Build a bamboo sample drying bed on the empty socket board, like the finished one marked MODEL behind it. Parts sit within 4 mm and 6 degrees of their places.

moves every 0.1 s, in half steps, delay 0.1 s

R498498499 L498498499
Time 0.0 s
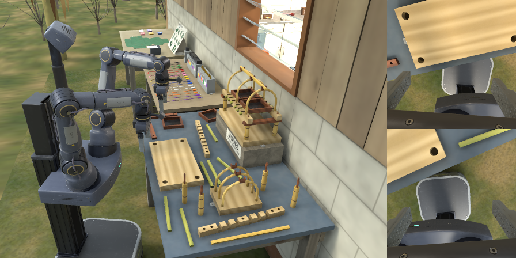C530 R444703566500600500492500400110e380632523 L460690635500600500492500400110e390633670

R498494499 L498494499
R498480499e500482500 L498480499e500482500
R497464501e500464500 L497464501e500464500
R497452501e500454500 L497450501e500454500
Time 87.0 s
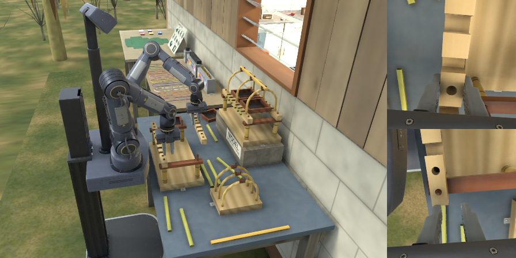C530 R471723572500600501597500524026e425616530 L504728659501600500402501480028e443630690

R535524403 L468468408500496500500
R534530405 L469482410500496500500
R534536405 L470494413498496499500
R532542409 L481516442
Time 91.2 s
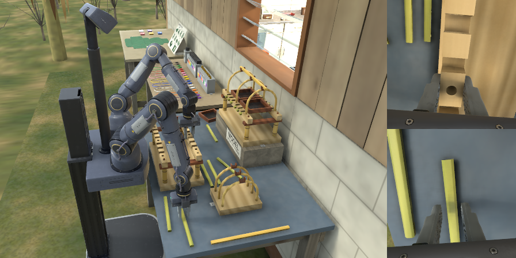C530 R490769519500600500597500524026e470634525 L495735631501600499403500476028e449630677

L497508501
L497510501
L497510501
L497508501
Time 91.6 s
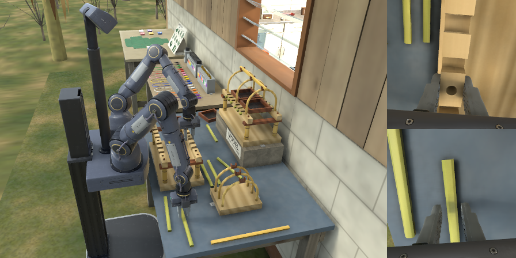C530 R490769519500600500597500524026e470634525 L495737631500600499403500476028e451631676

L497504501
L497502501
hold
hold
L497498501
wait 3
L497500501500500500512
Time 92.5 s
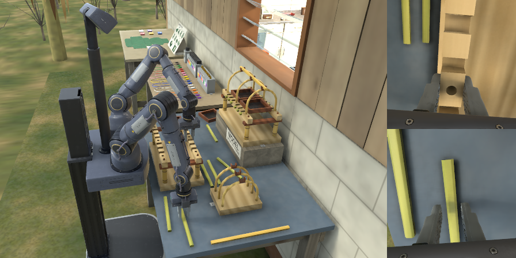C530 R490769519500600500597500524026e470634525 L495738631500600500403500476028e451631676

hold
hold
hold
hold
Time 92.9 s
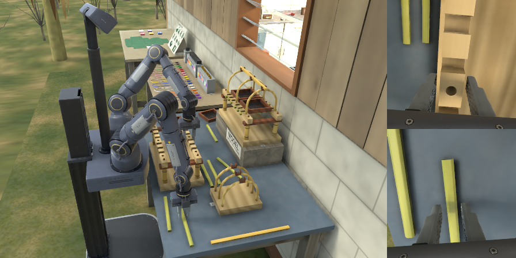C530 R490769519500600500597500524026e470634525 L495738631500600500403500476040e451631676

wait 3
L499490502
L499468502
L499444502498496499500
L501424498498486499500
L504424495500476500483
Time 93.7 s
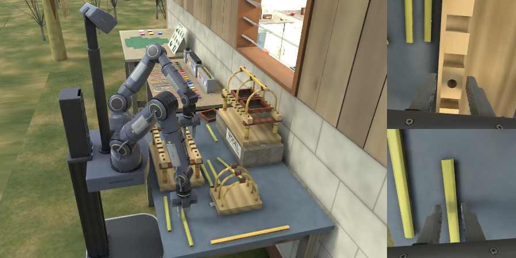C530 R490769519500600500597500524026e470634525 L495732631500600499403500475040e448629677

L507444494500468500500
L509468495500464500500
L509484495501462498500
L509492495501462498500
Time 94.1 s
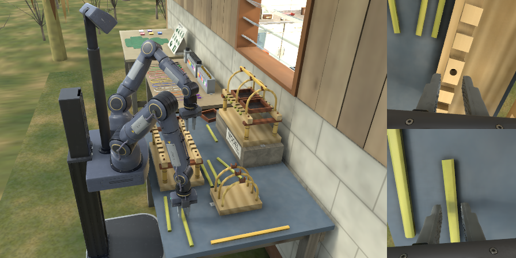C530 R490769519500600500597500524026e470634525 L497720630501600499411500455023e443625676

L507498494501462498500
L509500495501462498500
L509504495501464498500
L509506495500464500500
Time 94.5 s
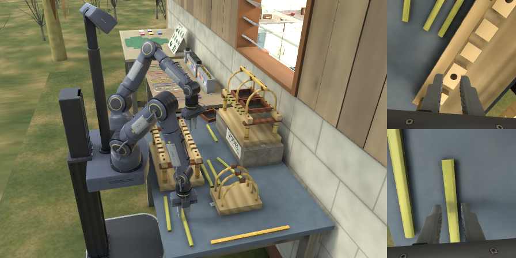C530 R490769519500600500597500524026e470634525 L499720628502600501427502431023e444625672

L507508494500462500500
L507510494501462498500
L507510494503464499500
L509510495503462499500
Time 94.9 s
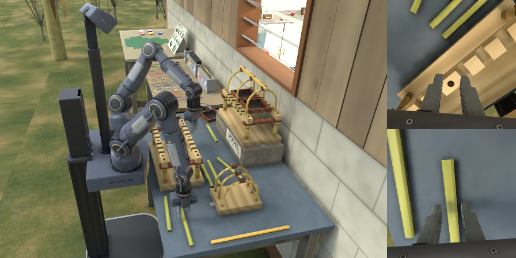C530 R490769519500600500597500524026e470634525 L501722627502600501449502414023e445625668

L509510495501462498500
L506510496501462498500
L506510496500464500500
L507510494500462500500
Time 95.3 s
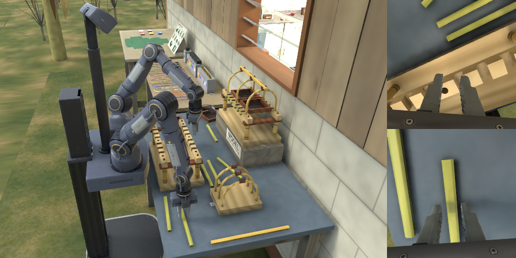C530 R490769519500600500597500524026e470634525 L503724626502600503475504403023e447626664

L509510495500462500500
L508510493503464499500
L509512495503462499500
L507510494500462500500
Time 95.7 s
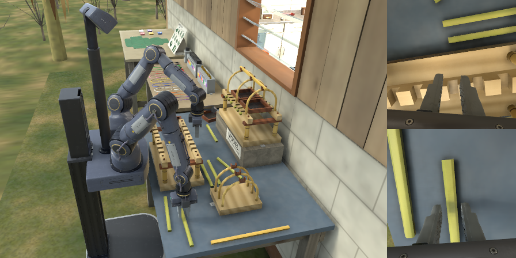C530 R490769519500600500597500524026e470634525 L506726624500600505502505400023e449628659

L506510496500462500500
L507510494501462498500
L507510494502464501500
L507510494502464501500
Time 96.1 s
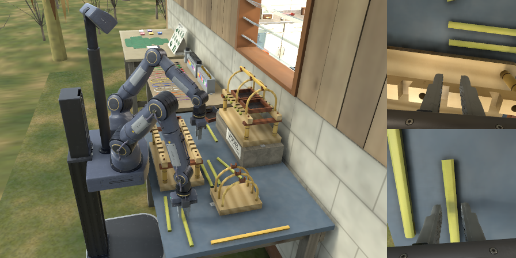C530 R490769519500600500597500524026e470634525 L508729623499600505530505405023e451629655

L507510494500462500500
L507512494500462500500
L507510494500464500500
L507510494502462501500
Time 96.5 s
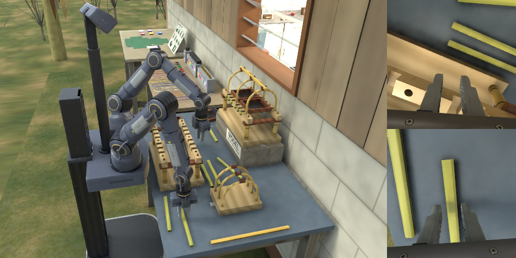C530 R490769519500600500597500524026e470634525 L510731621497600505555506417023e453631651

L507510494502462501500
L507510494502462501500
L507510494500464500500
L507510494500462500500
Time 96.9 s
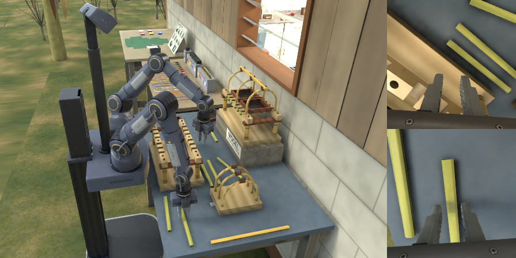C530 R490769519500600500597500524026e470634525 L512734620494600505576508436023e455634647

L509512495500462500500
L508512493500462500500
L506514492500464500500
L505516494500464500500
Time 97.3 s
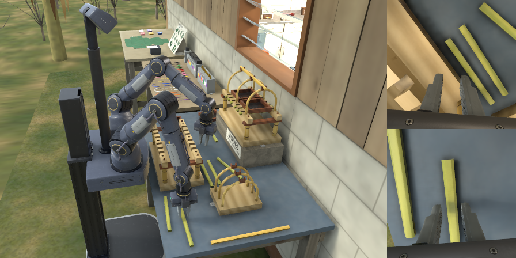C530 R490769519500600500597500524026e470634525 L514737618493600504591508459023e457636643

L507522494500462500500
L507524494500462500500
L505530494502462501500e518524491
L503538493499462502500e520528490
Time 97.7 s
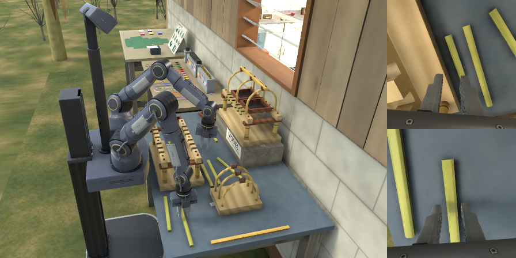C530 R490769519500600500597500524026e470634525 L516741617491600502599509486023e460640640

L503550493499464502500e520532485
L502564492500464500500
L499584493500468500500
L496588494500476500500
